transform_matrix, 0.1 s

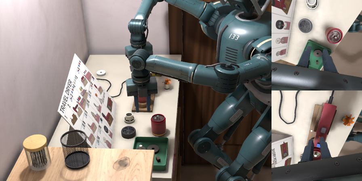R 480 -105 139, 0 -1 -100, -100 -6 0, 17. L 562 193 150, 1 -1 -100, -98 20 -1, 31. Base. Camera 915 1492 1077, -21 -82 -53, -96 29 -7
right matrix: 0.059 -0.998 0.001 0.480 -0.998 -0.059 -0.005 -0.105 0.006 -0.001 -1.000 0.139; gripper: 0.017
left matrix: -0.199 -0.980 0.009 0.562 -0.980 0.198 -0.013 0.193 0.011 -0.011 -1.000 0.150; gripper: 0.031
base: 0.000 0.000 0.000

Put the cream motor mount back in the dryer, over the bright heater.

left matrix: -0.130 -0.991 0.010 0.563 -0.991 0.130 -0.012 0.185 0.011 -0.011 -1.000 0.148
